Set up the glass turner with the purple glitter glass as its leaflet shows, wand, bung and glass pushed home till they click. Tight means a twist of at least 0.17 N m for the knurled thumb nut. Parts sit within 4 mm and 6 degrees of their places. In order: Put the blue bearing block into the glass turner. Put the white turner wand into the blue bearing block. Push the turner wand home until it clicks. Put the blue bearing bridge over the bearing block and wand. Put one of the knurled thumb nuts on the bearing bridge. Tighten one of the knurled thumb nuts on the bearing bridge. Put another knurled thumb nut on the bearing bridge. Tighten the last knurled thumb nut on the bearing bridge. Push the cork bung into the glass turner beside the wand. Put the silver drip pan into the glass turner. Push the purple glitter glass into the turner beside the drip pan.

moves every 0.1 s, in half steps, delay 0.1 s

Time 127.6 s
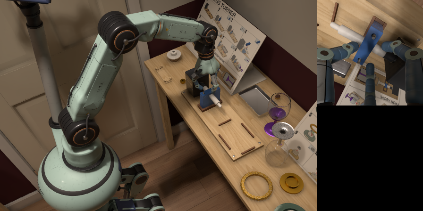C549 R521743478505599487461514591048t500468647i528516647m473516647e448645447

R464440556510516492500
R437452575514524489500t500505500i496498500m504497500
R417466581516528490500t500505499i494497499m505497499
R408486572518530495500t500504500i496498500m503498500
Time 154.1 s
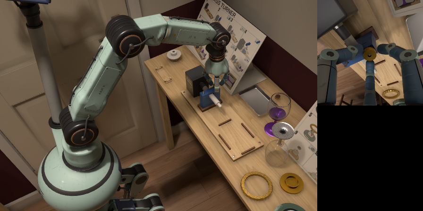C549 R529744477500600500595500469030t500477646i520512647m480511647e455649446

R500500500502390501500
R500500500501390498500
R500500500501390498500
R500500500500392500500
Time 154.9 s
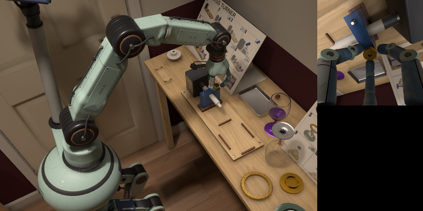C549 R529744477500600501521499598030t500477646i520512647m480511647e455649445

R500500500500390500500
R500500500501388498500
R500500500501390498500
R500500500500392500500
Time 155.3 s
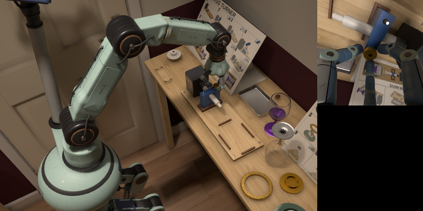C549 R529744477500600501442499581030t500477646i520512647m480511647e455649445

R500500500500388500500
R500500500503390499500t500504500i496497500m505497500
R500500500503392499500
R500500500501398498500t500504500i496497500
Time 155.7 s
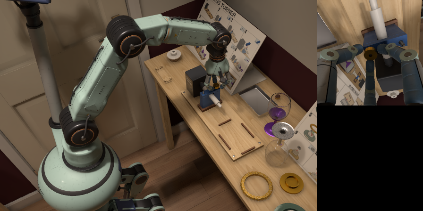C549 R529744477499600502402499522026t500479646i518511647m482510647e455649445

R500500500501434498500t500504500m501500500
Rt500504500i500499499
Rt500501499i497498498m504498498
Rt500504498i492495496m510495496
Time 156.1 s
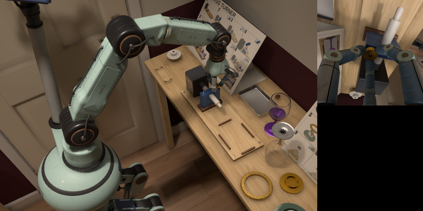C549 R529744477499600502402500482022t500482647i517510647m483509647e455649445

R500500500500508500500t500508496i486492494m515492493
R500500500499544502500t500510496i485491493m515492492
R500500500499582502500t500510495i485492493
R500500500497600501500i485494493
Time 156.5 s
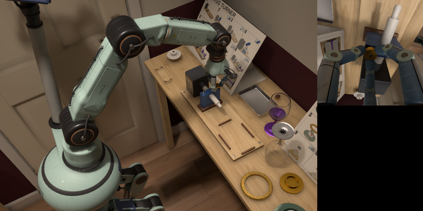C549 R529744477499600502401499515019t500483646i516508647m485508646e455649445

R500498500497602501500
R500500500500602500500
R500500500500602500500
R500498500499604502500
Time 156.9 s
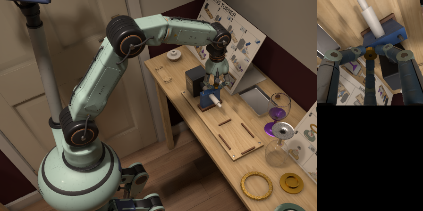C549 R529744477500600502439499579019t500483646i516509647m485509646e455649445

R500500500499604502500
R500500500500602500500
R500498500500604500500
R500498500499604502500
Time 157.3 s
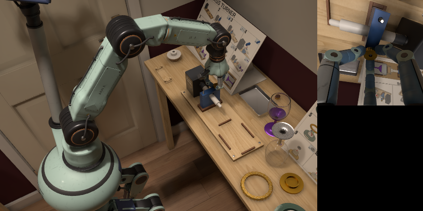C549 R529744477500600502513498599019t500483646i516509647m485508646e455649445

R500500500499602502500
R500500500499604502500t500509496m513491493
R500498500499604502500
R500498500499604502500
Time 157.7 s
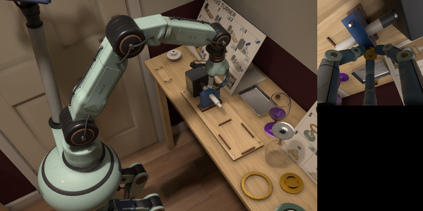C549 R529744477500600501579500561019t500483646i516509647m485508646e455649445

R500500500500604500500
R500500500500604500500
R500498500499602502500
R502498501499604502500
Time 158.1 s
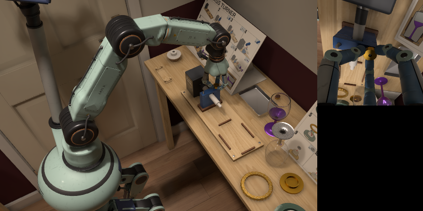C549 R529744477500600501599500488019t500482646i515509647m485508647e455649445

R502500501498602499500
R500500500498602499500
R500498500500604500500
R500498500499604502500
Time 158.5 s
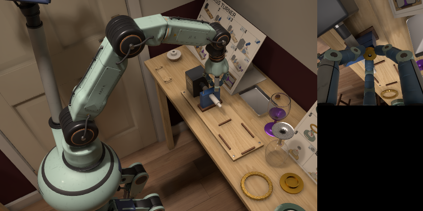C549 R529744477500600500562500422019t500482646i515509646m484507647e455649446

R500500500499604502500
R502500501500602500500
R502498501500604500500
R500498500500604500500t500510495i487494493m515493492
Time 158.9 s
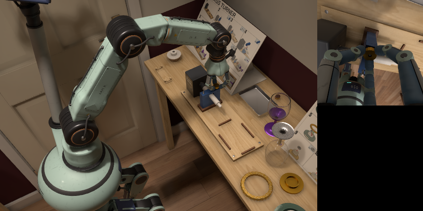C549 R529744477499600501499501400019t500482646i515509646m484507647e455649446

R500500500500604500500
R500498500499602502500
R502498501499594502500
R502500501498560499500
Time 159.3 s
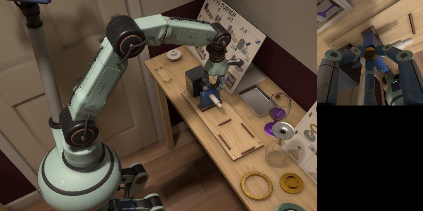C549 R529744477499600501424500435019t500483646i515509647m485508647e455649445

hold
R500498500500504500500
hold
Rt500507497i489495495m511494494
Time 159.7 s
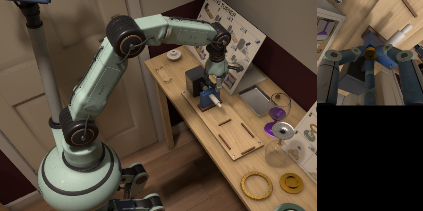C549 R529744477499600501417500444019t500483646i515510647m485508647e455649446

R500498500500498500500t500502499i496498498m504498498
R500498500500490500500t500499500i501501500m499501500
R500500500500454500500t500497500i503502500m497501500
R500500500501414498500t500496500i503502500m497502500
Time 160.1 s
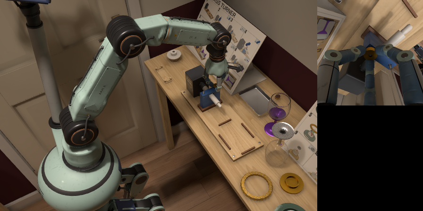C549 R529744477499600501427500431023t500481646i517511647m483509647e455649446

R500500500501394498500i503501500
R500500500500390500500t500499500
R500500500500390500500m498501500
R500500500503388499500t500499501i501500500
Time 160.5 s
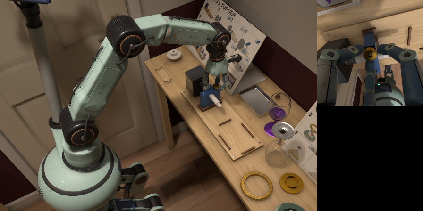C549 R529744477500600500501500400028t500478646i519512647m480511647e455649446

R500500500503392499500
R500500500500392500500m500501500
R500500500500390500500t500499500
R500500500501390498500
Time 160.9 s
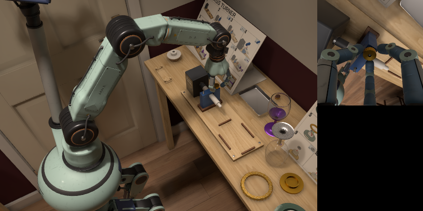C549 R529744477500600501575501434030t500477647i520512647m480512647e455649446

R500500500501390498500
R500500500500390500500
R500500500500388500500
R500500500500390500500
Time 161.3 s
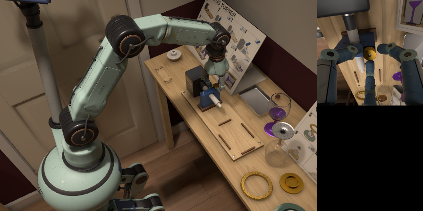C549 R529744477500600501599500510031t500477647i520512647m480512647e455649446

R500500500500390500500
R500500500503388499500
R500500500503388499500
R500500500500390500500
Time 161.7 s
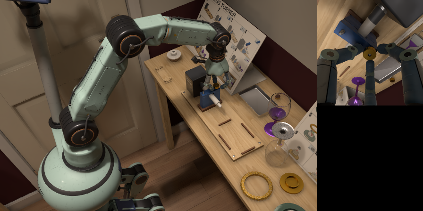C549 R529744477500600502559499581031t500477647i520512647m480512647e455649445

R500500500500390500500
R500500500501390498500
R500500500501390498500
R500500500501390498500
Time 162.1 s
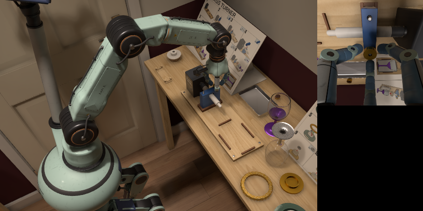C549 R529744477500600502480498598031t500477647i520512647m480512647e455649445

R500500500501388498500
R500500500500390500500
R500500500500390500500
R500500500501390498500t500505500i495497500m505497500
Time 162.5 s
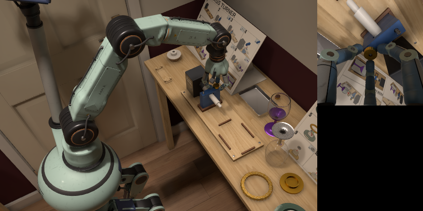C549 R529744477499600501420498559031t500477647i520512647m480512647e455649446

R500500500501388498500
R500500500501396498500t500505500i495497500m505497500
R500500500500434500500t500505500i499499499m506497499
R500500500500478500500t500505500m502499499
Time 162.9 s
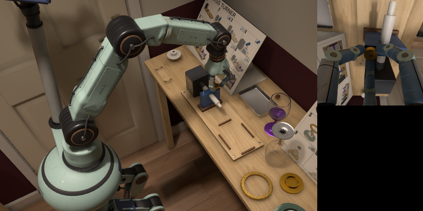C549 R529744477499600501401499484022t500482647i516510647m484509648e455649446

Rt500508496i488492494m512494494
Rt500514492i479487488m520489488
Rt500516491i477486487m523487486
Ri479487487m522488486
R500498500500508500500t500515492
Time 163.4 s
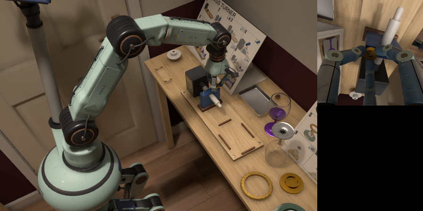C549 R529744477499600501402499483018t500484646i515509646m485508647e455649446

R500498500500544500500
R500500500500586500500
R500500500500606500500t500516491i477488486m522487486
R500498500499608502500t500519490i475487484m525486484
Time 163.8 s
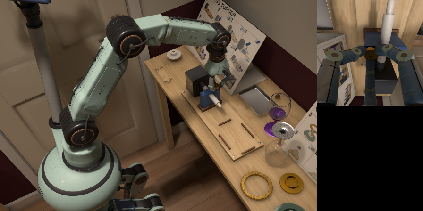C549 R529744477500600501407499536018t500483646i516508646m486509646e455649445

R500498500499606502500t500521488i472485481m527484481
R500500500499606502500t500522487i471484480m528484479
R500498500499608502500
R500498500499610502500
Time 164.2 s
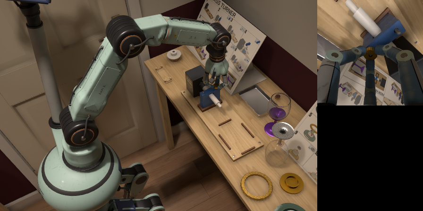C549 R529744477499600501452498588018t500484646i515509646m486509646e455649445

R500498500500606500500
R500498500500606500500
R500498500499606502500
R500498500499608502500
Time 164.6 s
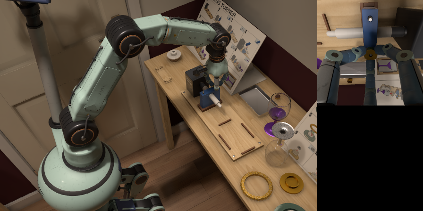C549 R529744477500600502541499591018t500484646i516508646m486509646e455649445

R502498501499608502500i470486480m527483481
R502498501499608502500
R502498501498608499500
R502498501498600499500
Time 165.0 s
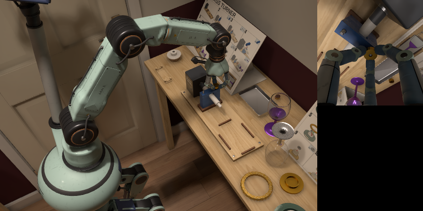C549 R529744477500600501594500534018t500483646i515509646m486508646e455649446

R502498501500564500500
hold
hold
R503498499500500500500
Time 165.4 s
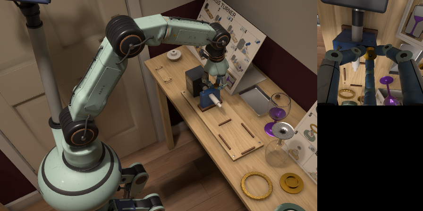C549 R528744477500600501600500506018t500483646i515509646m485508646e455649446

hold
R502498501500502500500
R502498501500516500500
R502498501500530500500
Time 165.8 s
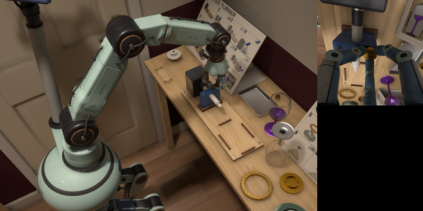C549 R529744477500600501600500500018t500483646i514509646m485508646e455649446

R502498501500538500500
R502498501500538500500
R502498501500540500500
R502498501500540500500
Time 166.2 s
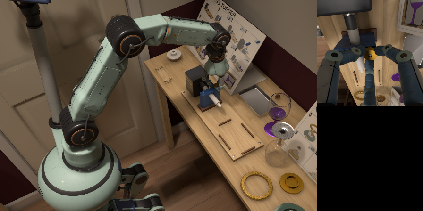C549 R529744477500600501597500475018t500483646i514509646m485508647e455649446

R500498500500540500500m529485479
R500498500500538500500
R502498501500538500500
R502498501500540500500t500517491i478488487m523488486
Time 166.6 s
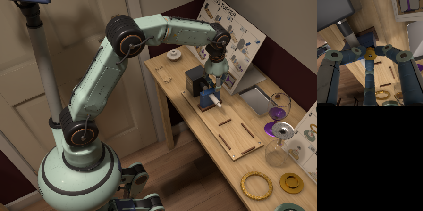C549 R529744477500600500583500444018t500483646i514509646m485508647e455649446

R502498501500540500500t500518491i477488486m524488485
R502498501500540500500t500520489i475486483m527486482
R502498501500540500500t500522487i472485480m529485479
R502498501500540500500
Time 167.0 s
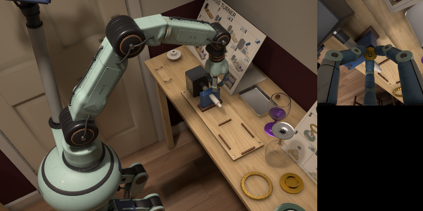C549 R529744477500600500562500421018t500483646i515509646m485508647e455649446

R502498501500538500500
R502498501500538500500m529484479
R502498501500540500500
R502498501500540500500
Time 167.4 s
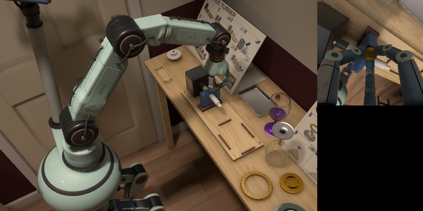C549 R529744477500600500536500407018t500484646i515509646m485509647e455649446

R502498501500540500500
R502498501500540500500
R502498501500540500500
R502498501500538500500
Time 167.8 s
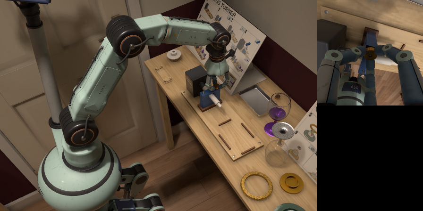C549 R529744477500600500510500400018t500484646i515508646m486509647e455649446

R502498501500528500500
R502498501500518500500
R500500500500496500500i470488480m527481479
hold
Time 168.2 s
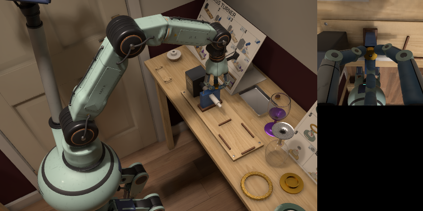C549 R528745477499600500495500400018t500484646i516508646m486510646e455649446

hold
hold
hold
R500500500500522500500
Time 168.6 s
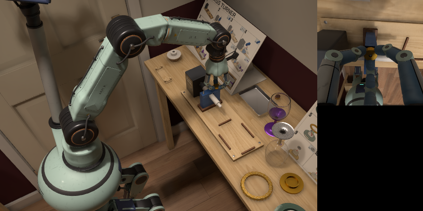C549 R529745477499600500495500400018t500484646i515508646m486509646e455649446

R500500500500540500500
R500500500500530500500
hold
Ri469489480m526480479
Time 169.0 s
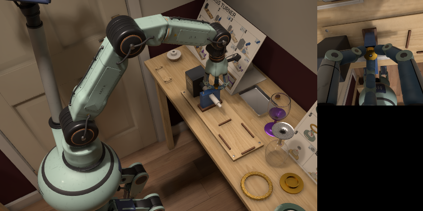C549 R528745477499600500477500403018t500484646i516508646m486510646e455649446

hold
R500500500500504500500
R500500500500516500500
R500500500500524500500
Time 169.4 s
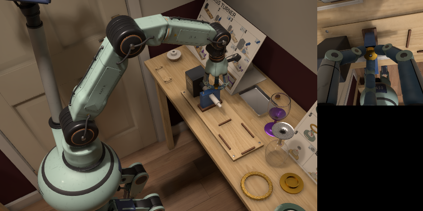C549 R528745477500600500471500404018t500484646i516508646m486509646e455649446

R500500500500518500500
R500500500500508500500
hold
Ri468490480m526480480
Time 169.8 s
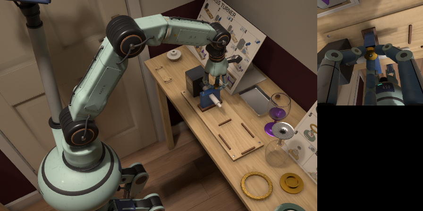C549 R528745477500600500466500406018t500484646i516508646m486509646e455649446

R500500500500502500500
R500500500500508500500
R500500500500514500500
Rt501521488i468491480m525479480
hold
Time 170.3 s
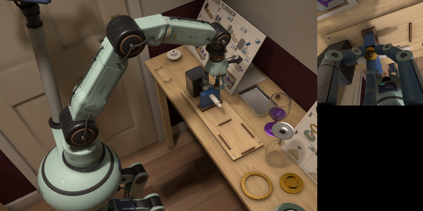C549 R528745477500600500460500408018t500484646i516508646m486510646e455649446

hold
Rt500511495i483494492m514488492
Rt500501500i499500500m501500500
Rt500498500i501501500m498501500
Rt500496500i503502500m496502500
Rt500491499i506505499m491503499
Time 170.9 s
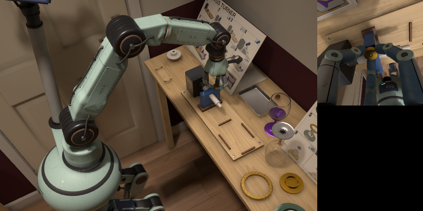C549 R528744477500600500460500408022t500481646i518508647m485511647e455649446

Rt500490500i506506500m490503500
Rt500494500i504504500m494502500
hold
hold
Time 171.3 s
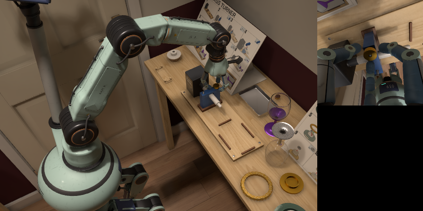C549 R528745477500600500460500408039t500472646i524514647m476514647e455649446

hold
R500482500t500501501
R500462500
R502450496502490501500
R502448495502476501500
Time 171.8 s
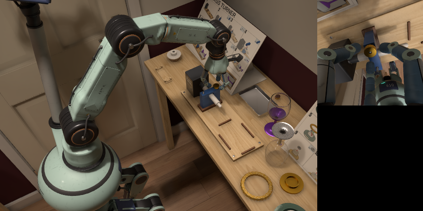C549 R529738477500600500463500407038t500473647i524514647m476514647e453647445

R506462492500456500500
R510482487501436498500
R513490486501426498500
R511492485501426498500
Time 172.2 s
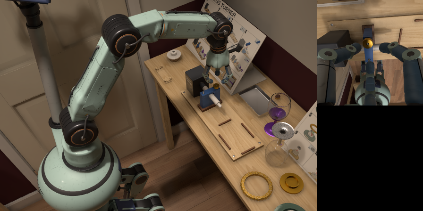C549 R530732475500600501498501400038t500473647i524514647m476514647e453646443

R508494486499426497500
R508494486499426497500
R511494485501426498500
R511494485501426498500
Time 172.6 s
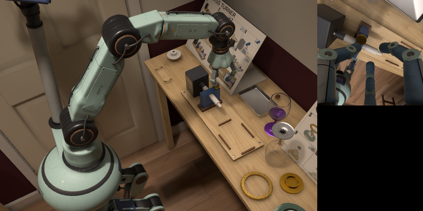C549 R532731472501600501552500415038t500473647i524514647m476514647e453646442

R508494486499426497500
R508492486500426496500
R511492485500424496500
R509494484497426497500
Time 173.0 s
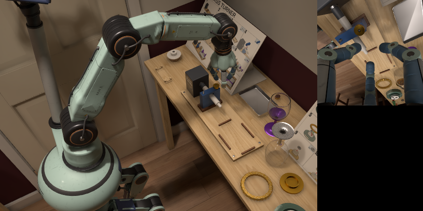C549 R535729468503600502593498462038t500473647i524514647m476514647e453646441

R508494486497426497500
R508492486497426497500
R508492486497428497500
R508494486497434497500
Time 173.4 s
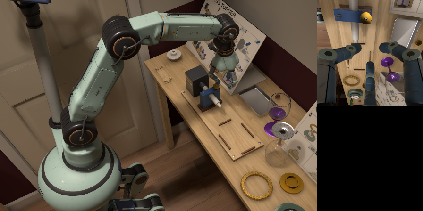C549 R536727465505600502598495517038t500473647i524514647m476514647e453645440

R508496488497444497500
R506496492497454497500
R505496494498464499500
R502498495498474499500
